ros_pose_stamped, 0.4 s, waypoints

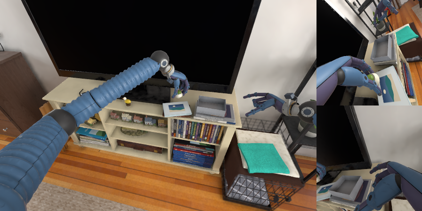R 830 -236 129, 8 86 -50, 100 -9 0, 85, tips 15 -27 139, 15 111 142, 7 35 80, -9 31 71. L 862 108 126, -1 1 -100, -64 77 1, 44, tips 15 -14 145, 23 -72 143, 6 -73 142, -11 -67 138. Camera 154 21 651, 73 21 -65, 24 -97 -4
right_pose: {position: {x: 0.8301, y: -0.2361, z: 0.1288}, orientation: {x: -0.639, y: -0.586, z: -0.370, w: 0.335}}
right_gripper: {position: 0.0846}
right_thumb: {thumb_x: 0.0151, thumb_y: -0.0270, thumb_z: 0.1388}
right_index: {index_x: 0.0148, index_y: 0.1105, index_z: 0.1423}
right_middle: {middle_x: 0.0067, middle_y: 0.0347, middle_z: 0.0799}
right_ring: {ring_x: -0.0089, ring_y: 0.0311, ring_z: 0.0707}
left_pose: {position: {x: 0.8615, y: 0.1078, z: 0.1262}, orientation: {x: 0.339, y: -0.941, z: -0.007, w: 0.001}}
left_gripper: {position: 0.0436}
left_thumb: {thumb_x: 0.0154, thumb_y: -0.0139, thumb_z: 0.1447}
left_index: {index_x: 0.0231, index_y: -0.0719, index_z: 0.1425}
left_middle: {middle_x: 0.0059, middle_y: -0.0730, middle_z: 0.1422}
left_ring: {ring_x: -0.0106, ring_y: -0.0670, ring_z: 0.1376}

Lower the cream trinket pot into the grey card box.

right_pose: {position: {x: 0.8301, y: -0.2361, z: 0.1290}, orientation: {x: -0.639, y: -0.586, z: -0.370, w: 0.335}}
right_thumb: {thumb_x: 0.0156, thumb_y: -0.0269, thumb_z: 0.1390}
right_index: {index_x: 0.0153, index_y: 0.1107, index_z: 0.1423}
right_middle: {middle_x: 0.0067, middle_y: 0.0347, middle_z: 0.0800}
right_ring: {ring_x: -0.0090, ring_y: 0.0311, ring_z: 0.0708}
left_pose: {position: {x: 0.8667, y: -0.0560, z: 0.1146}, orientation: {x: 0.156, y: -0.988, z: -0.007, w: -0.001}}
left_gripper: {position: 0.0285}
left_thumb: {thumb_x: 0.0165, thumb_y: -0.0279, thumb_z: 0.1456}
left_index: {index_x: 0.0220, index_y: -0.0619, index_z: 0.1402}
left_middle: {middle_x: 0.0059, middle_y: -0.0662, middle_z: 0.1404}
left_ring: {ring_x: -0.0106, ring_y: -0.0673, ring_z: 0.1376}
